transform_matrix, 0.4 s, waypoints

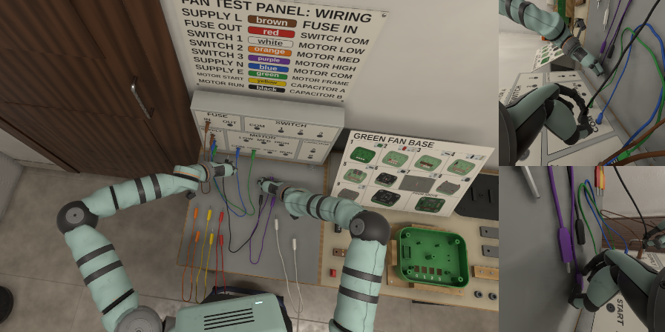R 607 -33 3, 64 -2 -77, 3 100 0, 10, tips 14 23 90, 14 56 91, 5 37 62. L 604 125 126, 64 7 -77, -10 99 0, 1, tips 14 -29 90, 19 -47 92, 6 -38 52. Base. Camera 223 -11 1146, 35 5 -93, 14 -99 0
right matrix: -0.767 0.031 0.640 0.607 0.023 1.000 -0.021 -0.033 -0.641 -0.001 -0.768 0.003; gripper: 0.010; thumb: 0.014 0.023 0.090; index: 0.014 0.056 0.091; middle: 0.005 0.037 0.062
left matrix: -0.764 -0.104 0.636 0.604 -0.080 0.995 0.066 0.125 -0.640 0.000 -0.768 0.126; gripper: 0.001; thumb: 0.014 -0.029 0.090; index: 0.019 -0.047 0.092; middle: 0.006 -0.038 0.052
base: 0.000 0.000 0.000

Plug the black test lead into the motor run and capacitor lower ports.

right matrix: -0.767 0.026 0.642 0.608 0.018 1.000 -0.019 -0.033 -0.642 -0.003 -0.767 0.000; gripper: 0.011; thumb: 0.014 0.024 0.090; index: 0.014 0.057 0.091; middle: 0.006 0.037 0.062
left matrix: -0.762 -0.098 0.640 0.604 -0.075 0.995 0.062 0.125 -0.643 -0.001 -0.766 0.125; gripper: 0.000; thumb: 0.017 -0.040 0.085; index: 0.018 -0.038 0.087
